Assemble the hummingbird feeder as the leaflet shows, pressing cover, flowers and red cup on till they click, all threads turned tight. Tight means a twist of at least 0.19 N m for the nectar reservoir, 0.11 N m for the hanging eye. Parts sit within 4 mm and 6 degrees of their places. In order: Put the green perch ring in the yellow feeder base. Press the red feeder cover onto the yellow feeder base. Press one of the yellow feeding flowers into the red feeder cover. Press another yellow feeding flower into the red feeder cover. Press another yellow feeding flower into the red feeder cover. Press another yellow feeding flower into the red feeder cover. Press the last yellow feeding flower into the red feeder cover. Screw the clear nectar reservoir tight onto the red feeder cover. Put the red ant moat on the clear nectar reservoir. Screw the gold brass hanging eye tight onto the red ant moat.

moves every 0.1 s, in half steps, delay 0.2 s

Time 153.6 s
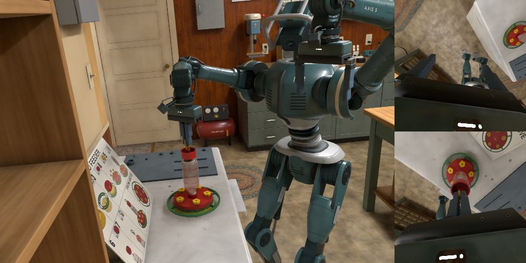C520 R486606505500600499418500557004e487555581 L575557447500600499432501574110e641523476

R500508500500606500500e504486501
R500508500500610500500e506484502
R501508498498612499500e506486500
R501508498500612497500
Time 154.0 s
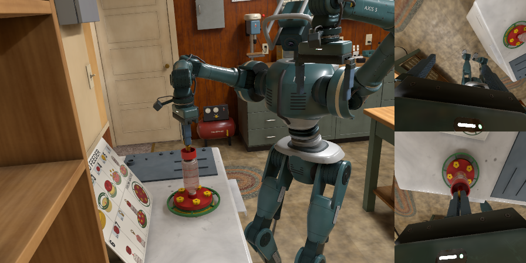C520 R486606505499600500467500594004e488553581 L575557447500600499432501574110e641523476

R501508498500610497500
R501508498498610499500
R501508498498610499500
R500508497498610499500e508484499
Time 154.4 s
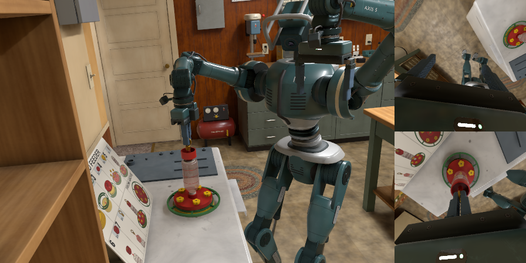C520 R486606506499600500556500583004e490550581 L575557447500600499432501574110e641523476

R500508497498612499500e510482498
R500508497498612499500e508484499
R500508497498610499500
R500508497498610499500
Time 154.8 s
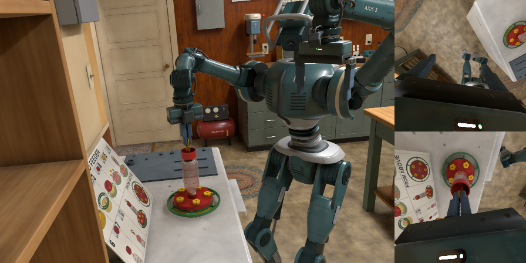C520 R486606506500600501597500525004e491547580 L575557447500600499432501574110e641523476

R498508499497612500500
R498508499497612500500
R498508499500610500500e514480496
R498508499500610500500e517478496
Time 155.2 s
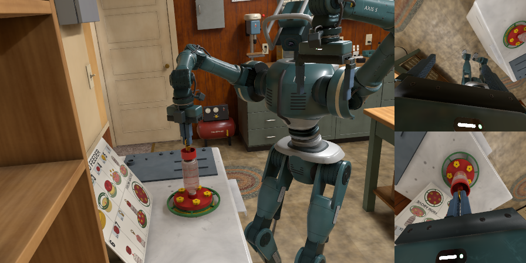C520 R486606506500600500584500445004e493544580 L575557447500600499432501574110e641523476

R498508499499612502500e506492500
R497508500500612500500e502498501
R497508500500610500500e499502502
R499508502500610500500
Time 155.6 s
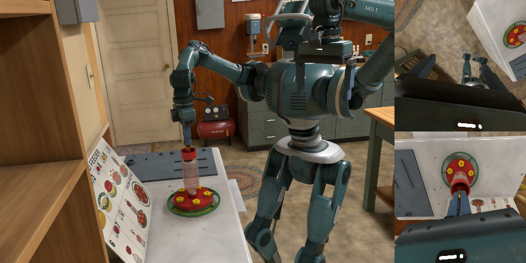C520 R486606505500600500516500401004e496540579 L575557447500600499432501574110e641523476

R499508502500612500500e499502502
R499508502500612500500
R499508502500612500500
R499508502501604498500
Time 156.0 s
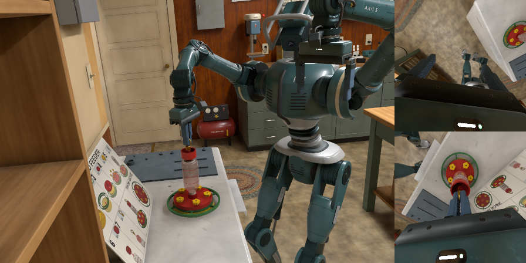C520 R486606505500600500439500421004e496540579 L575557447500600499432501574110e641523476

R500508500501564498500
R500508500500524500500
hold
hold
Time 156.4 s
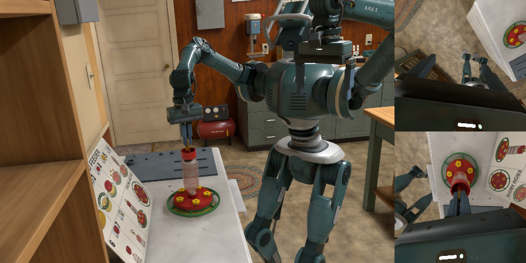C520 R486606505500600500405500469004e498537578 L575557447500600499432501574110e641523476

R500504503
R500502503500500500536
hold
R500500500
hold
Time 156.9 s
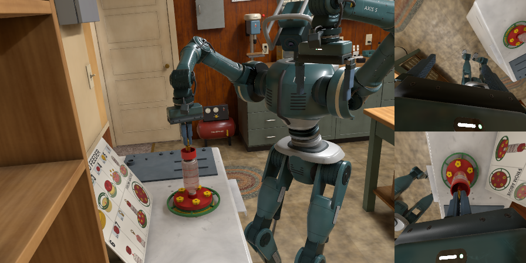C520 R486606506500600500405500470009e498537579 L575557447500600499432501574110e641523476

hold
hold
R500500500500492500500
R500500500500454500500
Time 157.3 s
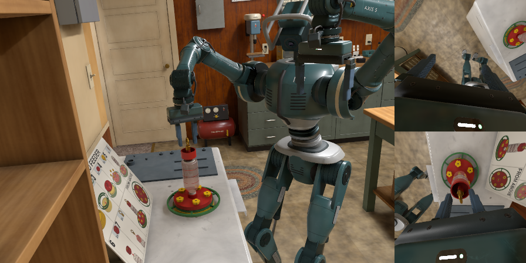C520 R486606506500600500405500470040e498537579 L575557447500600499432501574110e641523476

R500500500500414500500
R498500499500394500500
R498500499502390501500
R500500500502390501500
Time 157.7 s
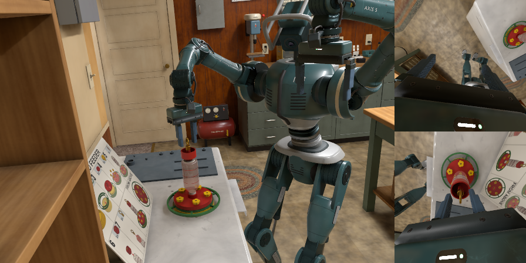C520 R486606506500600500420500440040e497539580 L575557447500600499432501574110e641523476

R502502501500390500500
R500502500500390500500
R500500500500390500500
R500500500500392500500
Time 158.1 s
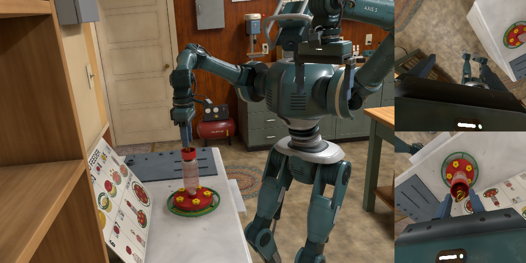C520 R486606506500600500491500400040e493544580 L575557447500600499432501574110e641523476

R500500500499392502500e492510503
R500500500500390500500
R500500500500390500500
R500502500500390500500
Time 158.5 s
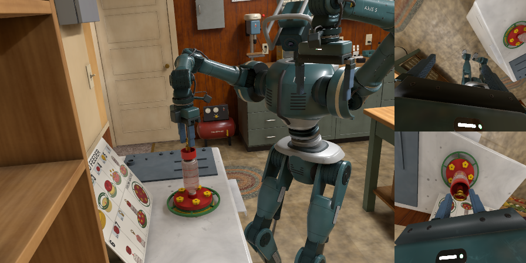C520 R486606505500600500574500433040e490548581 L575557447500600499432501574110e641523476

R500502500500390500500
R500500500500390500500
R499500502499390502500
R500500500499390502500e496506502
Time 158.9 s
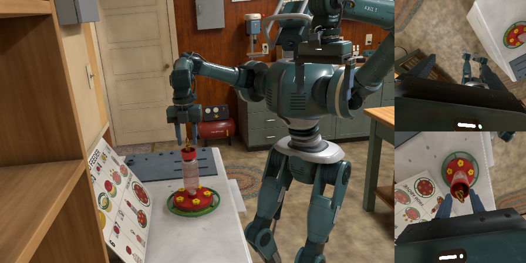C520 R486606505500600500600500500040e489551581 L575557447500600499432501574110e641523476

R500500500502392501500
R500500500502392501500
R500500500500390500500
R500500500500390500500
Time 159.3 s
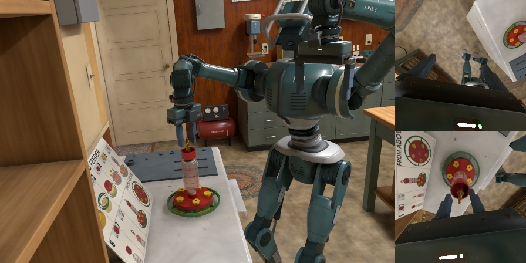C520 R486606506500600500560500580040e488554581 L575557447500600499432501574110e641522476

R500500500500390500500
R500500500500390500500
R500502500502390501500e500506497
R500500500502390501500
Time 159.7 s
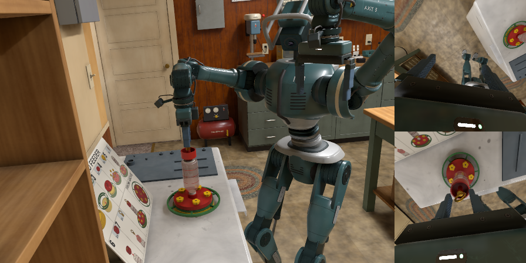C520 R486606506500600500481500598040e486557581 L575557447500600499432501574110e641522476

R500498500500390500500
R500500500500390500500
R500502500500398500500
R500502500500436500500
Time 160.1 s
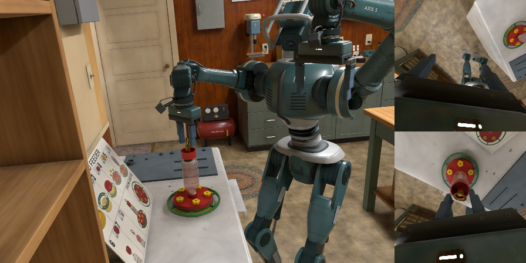C520 R486606506500600500415500552040e486559581 L575557447500600499432501574110e641523476

hold
hold
hold
R500500500500500500460
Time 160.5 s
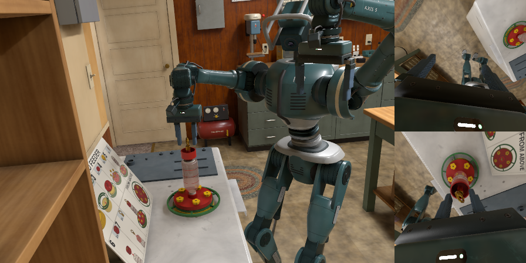C520 R486606506500600500401500516040e486560581 L575557447500600499432501574110e641523476

hold
hold
hold
hold
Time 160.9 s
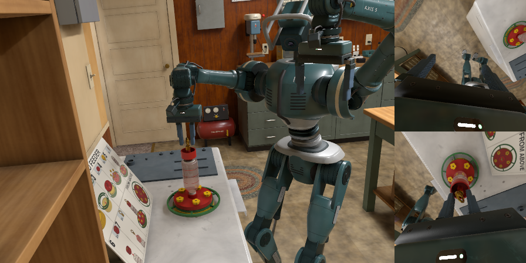C520 R486606506500600500401500516024e486560581 L575557447500600499432501574110e641523476

hold
hold
hold
hold
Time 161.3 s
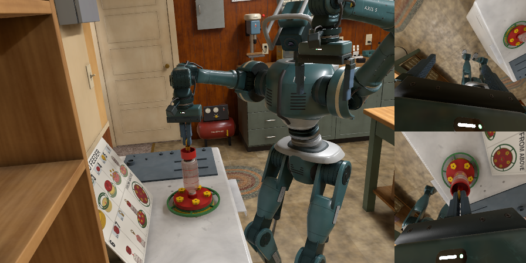C520 R486606506500600500401500516004e486560581 L575557447500600499432501574110e641523476

hold
R500502500
R500506500500508500500
R500506500500546500500
R500506500500588500500e503488500
R500506500501606498500
R500506500501610498500
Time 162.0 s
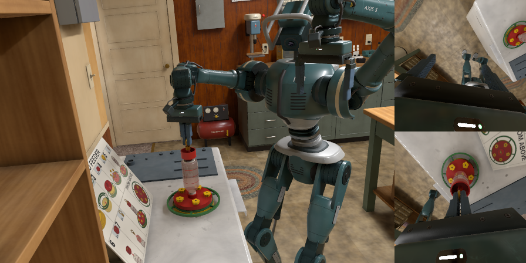C520 R486606506500600500412500548004e486559581 L575557447500600499432501574110e641523476

R500506500500612500500
R500506500500612500500
R500506500500610500500
R500506500498610499500e503486503
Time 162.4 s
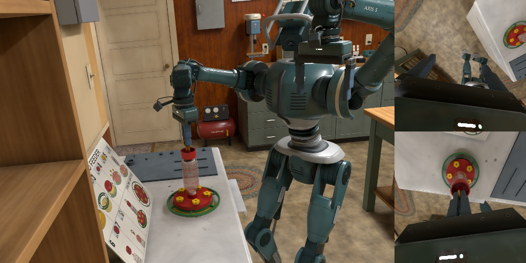C520 R486606506499600500466500594004e487558581 L575557447500600499432501574110e641523476

R500506500498612499500
R501506498500612500500
R500506497500612497500
R500506500498610499500
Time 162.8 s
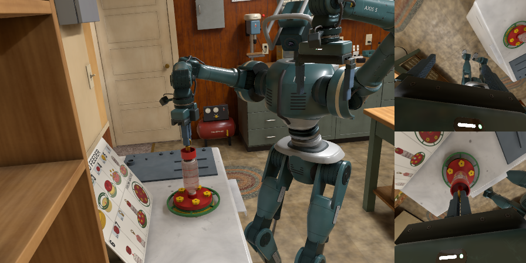C520 R486607506499600500546500589004e487555581 L575557447500600499432501574110e641523476

R501506498498610499500e505486504
R501506498498612499500
R500506497498612499500
R498506499498610499500
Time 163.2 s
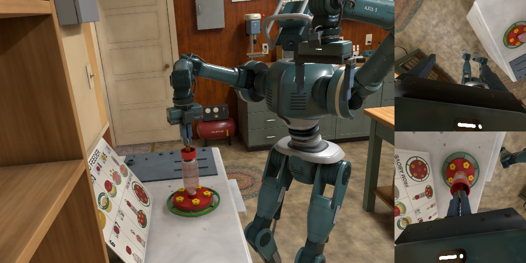C520 R486607506500600501599500515004e489552581 L575557447500600499432501574110e641523476

R500506500498610499500
R501506498499612502500e507482501
R500506497499612502500
R498506499500612500500
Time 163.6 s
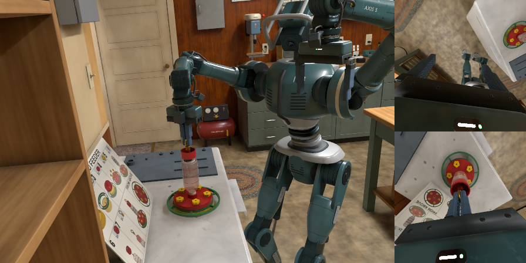C520 R486607506500600500578500438004e490549581 L575557447500600499432501574110e641523476

R498506499500612500500
R500506500499610502500e513478501
R500506500499610502500
R500506500500612500500
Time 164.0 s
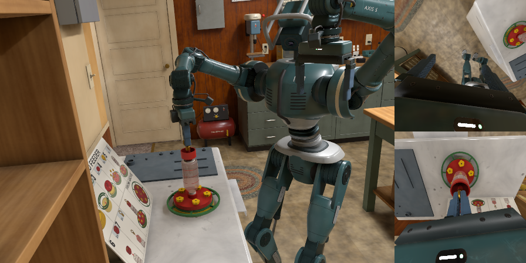C520 R486607506500600500517500401004e491546580 L575557447500600499432501574110e641522476

R500506500500612500500
R501506498500610500500
R501506498500610500500
R501506498500604500500
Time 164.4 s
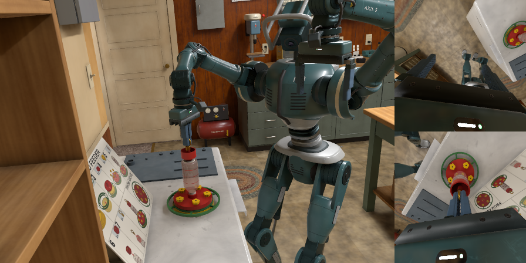C520 R486607506500600500439500421004e494542580 L575557447500600499432501574110e641523476

R500502500500566500500e512484495
R500500500500524500536
hold
hold
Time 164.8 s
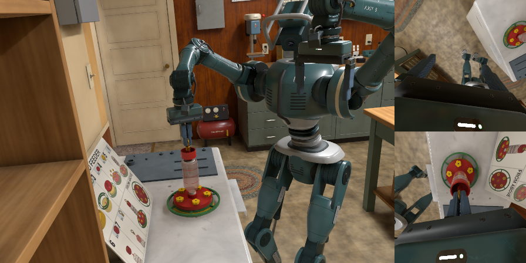C520 R486607506500600500405500469005e497539579 L575557447500600499432501574110e641523476

hold
hold
hold
R500500500500492500500
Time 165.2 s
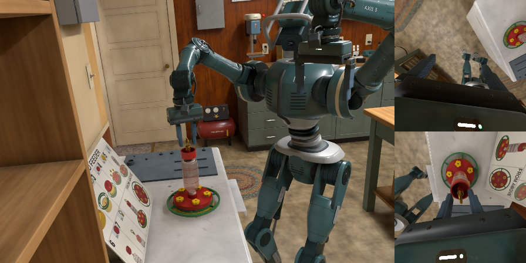C520 R486607506500600500405500470040e497538579 L575557447500600499432501574110e641523476

R500500500500454500500
R500500500500414500500
R500500500500394500500
R500500500500390500500
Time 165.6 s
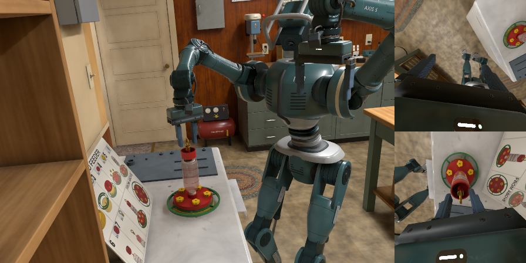C520 R486607506500600500415500448040e497539579 L575557447500600499432501574110e641523476

R500502500500390500500
R499500502500392500500
R499500502500392500500
R500500500502390501500e494512500
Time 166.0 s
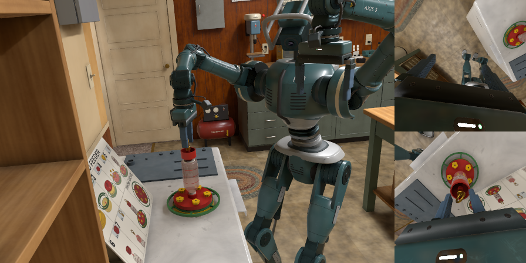C520 R486607506500600500480500402040e493544580 L575557447500600499432501574110e641523476

R500500500499390502500
R500500500500390500500
R500502500500390500500
R500500500500390500500
